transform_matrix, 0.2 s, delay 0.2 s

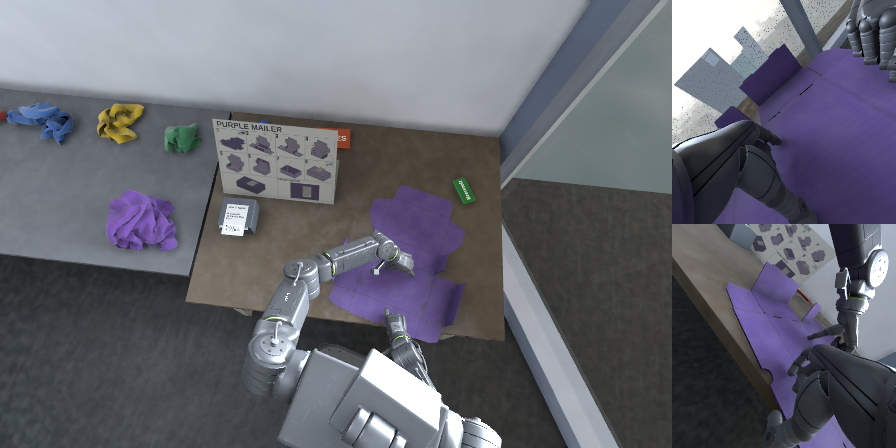R 313 -25 1, 9 5 -99, 86 50 11, 31, tips 13 9 91, 13 69 91, 5 37 63, -8 34 56, -18 33 50. L 498 -2 11, 0 2 -100, -9 100 2, 61, tips 13 11 103, 13 -89 104, 5 -37 62, -8 -34 56, -18 -33 50. Base. Camera 106 72 1374, 32 14 -94, 37 -93 -1
right matrix: -0.505 0.858 0.093 0.313 0.863 0.502 0.054 -0.025 0.000 0.108 -0.994 0.001; gripper: 0.031; thumb: 0.013 0.009 0.091; index: 0.013 0.069 0.091; middle: 0.005 0.037 0.063; ring: -0.008 0.034 0.056; little: -0.018 0.033 0.050
left matrix: -0.996 -0.089 -0.003 0.498 -0.089 0.996 0.022 -0.002 0.001 0.022 -1.000 0.011; gripper: 0.061; thumb: 0.013 0.011 0.103; index: 0.013 -0.089 0.104; middle: 0.005 -0.037 0.062; ring: -0.008 -0.034 0.056; little: -0.018 -0.033 0.050
base: 0.000 0.000 0.000

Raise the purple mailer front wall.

right matrix: -0.505 0.858 0.092 0.312 0.863 0.502 0.054 -0.025 0.000 0.107 -0.994 0.001; thumb: 0.012 0.009 0.091; index: 0.013 0.069 0.092; ring: -0.008 0.034 0.055
left matrix: -0.996 -0.091 -0.003 0.497 -0.091 0.995 0.032 -0.001 0.000 0.032 -0.999 -0.002; gripper: 0.060; thumb: 0.013 0.010 0.104; index: 0.012 -0.088 0.104; middle: 0.005 -0.037 0.063; little: -0.017 -0.033 0.050
